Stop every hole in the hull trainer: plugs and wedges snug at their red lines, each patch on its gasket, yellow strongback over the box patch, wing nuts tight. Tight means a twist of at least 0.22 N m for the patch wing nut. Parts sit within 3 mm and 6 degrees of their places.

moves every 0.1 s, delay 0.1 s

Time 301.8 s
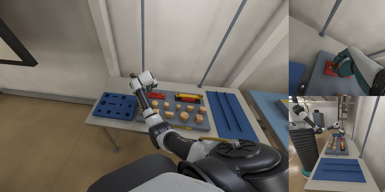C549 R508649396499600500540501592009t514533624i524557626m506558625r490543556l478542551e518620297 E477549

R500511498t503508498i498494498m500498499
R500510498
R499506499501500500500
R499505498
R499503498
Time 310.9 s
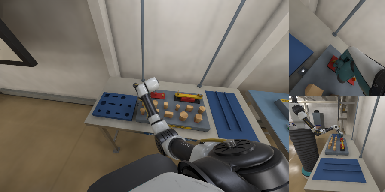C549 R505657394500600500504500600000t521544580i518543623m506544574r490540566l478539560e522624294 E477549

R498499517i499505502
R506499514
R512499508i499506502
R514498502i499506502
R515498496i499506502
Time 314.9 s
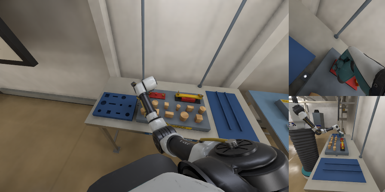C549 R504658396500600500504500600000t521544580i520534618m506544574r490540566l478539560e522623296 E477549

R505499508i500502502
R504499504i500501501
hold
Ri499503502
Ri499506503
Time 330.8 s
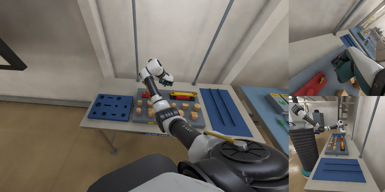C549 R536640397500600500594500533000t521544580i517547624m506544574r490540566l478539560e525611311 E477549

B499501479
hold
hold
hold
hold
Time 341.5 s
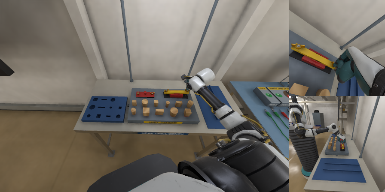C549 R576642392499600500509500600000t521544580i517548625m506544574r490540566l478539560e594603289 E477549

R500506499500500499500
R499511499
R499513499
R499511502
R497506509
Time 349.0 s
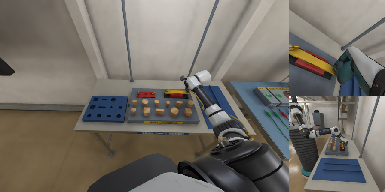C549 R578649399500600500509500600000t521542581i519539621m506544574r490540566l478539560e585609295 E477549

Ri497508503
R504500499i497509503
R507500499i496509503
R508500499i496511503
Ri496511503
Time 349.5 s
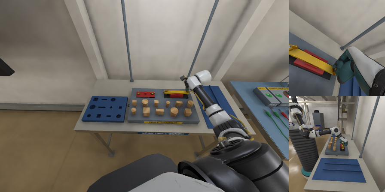C549 R579649399499600500509500600000t521542581i518541622m506544574r490540566l478539560e586608294 E477549

Ri495512503
Ri495513504
Ri495514504
Ri495515504
R507500500i494516504
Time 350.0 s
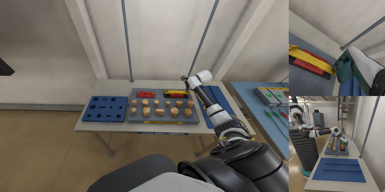C549 R579649399499600500509500600000t521543581i518542622m506544574r490540566l478539560e586608294 E477549

R508501500i494517504
R509501499i494517504
Ri494518504
Ri494515503
Ri494515503
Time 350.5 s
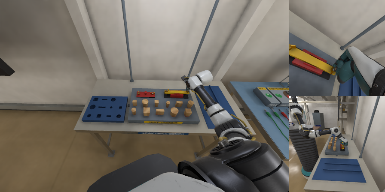C549 R580649399499600500509500600000t521544580i517547624m506544574r490540566l478539560e586608294 E477549

Ri494515503
hold
R507500499
R509499499
hold
R508499498i495511502
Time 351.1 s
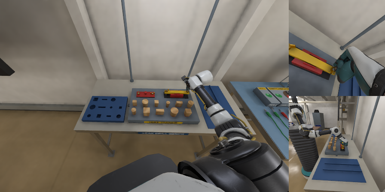C549 R580649399499600500509500600000t521544580i517550625m506544574r490540566l478539560e587608294 E477549

hold
Ri495510502
hold
R505499499i496509502
R500499499
R495494500500501499500
R489484500500503499500i495509501
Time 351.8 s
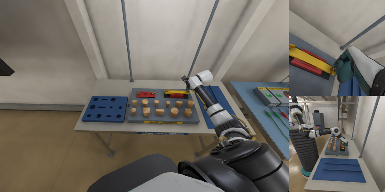C549 R580649399500600500509500600000t521544580i516556627m506544574r490540566l478539560e585608294 E477549

R479480500500509500500i499497499
R469485499500518499500i501492498
R463492499500526500500i501492498
R465496500500529500500i501496499
R469498500500530499500
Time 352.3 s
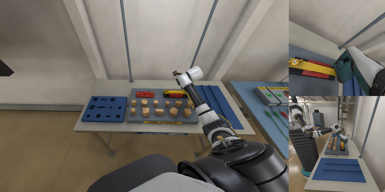C549 R567643399499600501537500593000t521544580i517549625m506544574r490540566l478539560e567616299 E477549

R471498500500531499500i500499500
R471498500500531500500
R471498500500531500500
R470498499499530499500
R468498499499528499500
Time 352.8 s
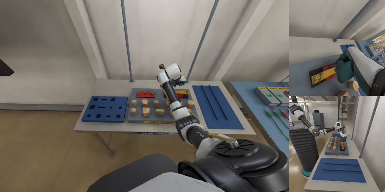C549 R552643399500600501580500560000t521544580i517548624m506544574r490540566l478539560e540616307 E477549

R469499499500523500500
R473500499500516500500
R481500499500509500500
R490499499
hold
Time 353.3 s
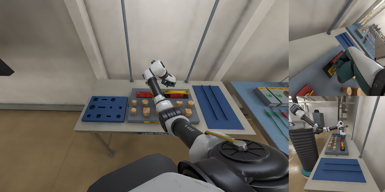C549 R540644399500600500594500533000t521544580i517548624m506544574r490540566l478539560e527610312 E477549

hold
R500503499
R499508499
R499512499
R500512498
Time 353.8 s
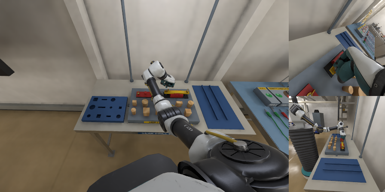C549 R539646400500600500594500533000t521544580i517548624m506544574r490540566l478539560e527611312 E477549

R504507497
R508501497
R510498496
R508498495
R505498496
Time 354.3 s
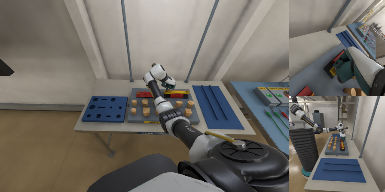C549 R543649399500600500594500533000t521544580i517548624m506544574r490540566l478539560e530613310 E477549

hold
Ri500501500
hold
Ri500499500
R501498496i500501501
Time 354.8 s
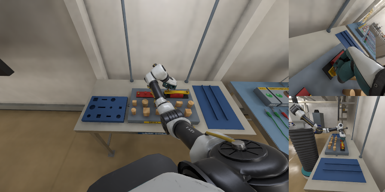C549 R543649398500600500594500533000t521544580i518546624m506544574r490540566l478539560e530613310 E477549

R502498493i500500501
R502498492i499503501
R502498493
Ri499504501
Ri499504501
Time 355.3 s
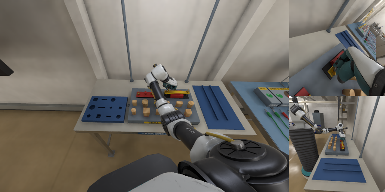C549 R544649397499600501594500534000t521544580i518546624m506544574r490540566l478539560e531614308 E477549

hold
hold
R502498492
R503498491
Ri498505502
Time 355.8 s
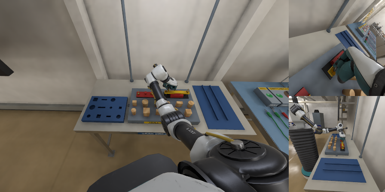C549 R544649396499600501594500534000t521544580i518545624m506544574r490540566l478539560e532615307 E477549

hold
Ri498506502
hold
Ri498505501
R502498495i498506502
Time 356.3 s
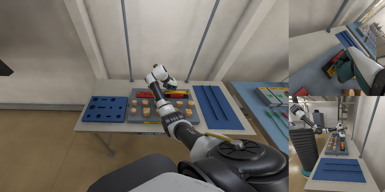C549 R544649396499600501594500534000t521544580i517547624m506544574r490540566l478539560e532615307 E477549

R501497499
R500490500
R501479498500499499500i498507502
R503473494500493499500
R505475490500484499500i499502500
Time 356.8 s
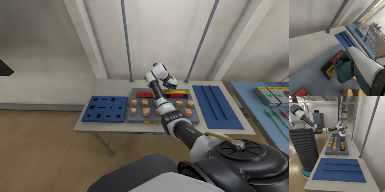C549 R544644397500600501594500535000t521544580i516552626m506544574r490540566l478539560e532614309 E477549

R506481488499477500500i500496499
R506485488500473500500i501495499
R505487489500472500500
R505490489500472500500
R505490490500472500500
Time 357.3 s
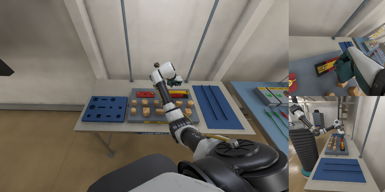C549 R547636392500600500570499571000t521544580i517548625m506544574r490540566l478539560e545621301 E477549

R505491490500472500500
R505490491500472500500
R505491490500472500500
R505490490500472501500
R505490489500472501500
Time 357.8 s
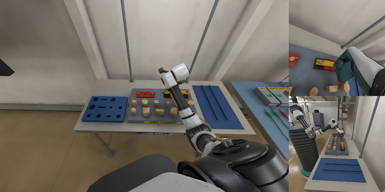C549 R550633388501600501527499596000t521544580i517548625m506544574r490540566l478539560e567620294 E477549

R505490489500473500500
R505490489500476500500
R505489490499480501500
R504490490499486501500
R503492493500492501500
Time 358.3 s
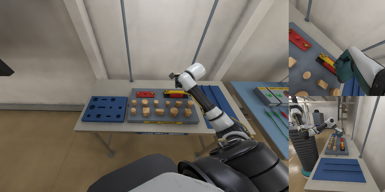C549 R553628382501600500484500599000t521544580i517548625m506544574r490540566l478539560e592604290 E477549

hold
R499498499
hold
R499498500500500500500
hold
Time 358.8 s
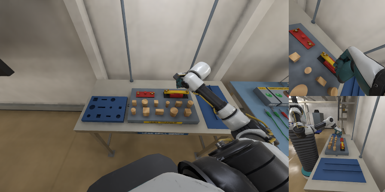C549 R553627381500600500480500598000t521544580i517548625m506544574r490540566l478539560e596600289 E477549

hold
hold
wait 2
R498499501
hold
hold
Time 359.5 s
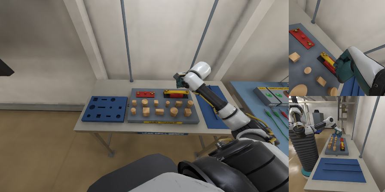C549 R553627381500600500480500598000t521544580i517548625m506544574r490540566l478539560e596601289 E477549

hold
R499498499
Rt500501508i499508502m500500504r500500501
Rt498493528i499525505m499503521r500498513l501498505
Rt496470542i501545502m498523542r499507537l501500526
Rt495447532i503542498m498555543r498544552l497525546
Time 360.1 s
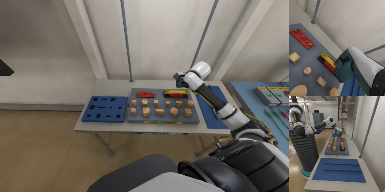C549 R554627381500600500480500598000t520541601i516566629m506544590r490538576l478537564e596601289 E477549

Rt497453513i504526496m499551526r498561539l492559537
Rt499474499i503516496m500535507r499550515l493559515
Rt499490498m500516500l498538495
Rr500512498l501515494
hold
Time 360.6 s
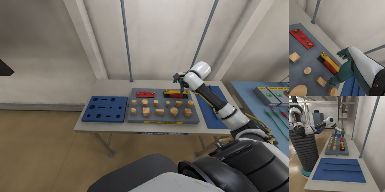C549 R554627381500600500480500598096t515488623i521604625m504604625r488600623l471600605e596601289 E477549

hold
hold
hold
hold
hold
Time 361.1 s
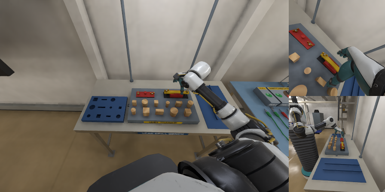C549 R554627381500600500480500598096t515487623i521605624m504606625r488606622l472603603e596601289 E477549

hold
hold
hold
hold
hold
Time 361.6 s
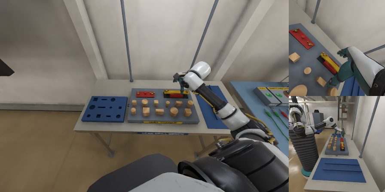C549 R554627381500600500480500598096t515487623i521605624m504606625r488606622l472603603e596601289 E477549

done
